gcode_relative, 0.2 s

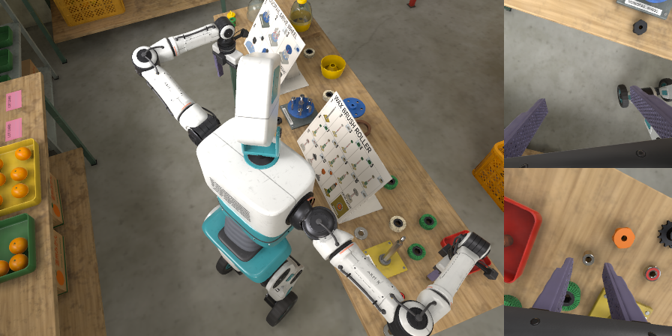R 310 -574 77, 0 0 -100, -99 16 0, 46. L 355 455 240, 0 0 -100, 0 -100 0, 128. Base. Camera -318 -408 1313, 34 40 -85, 70 -71 -5

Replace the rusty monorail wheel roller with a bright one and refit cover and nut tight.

T1 G91 G1 X0.2 Y0.1 Z-0.3 A0.0 B0.2 C-0.2 S45.9
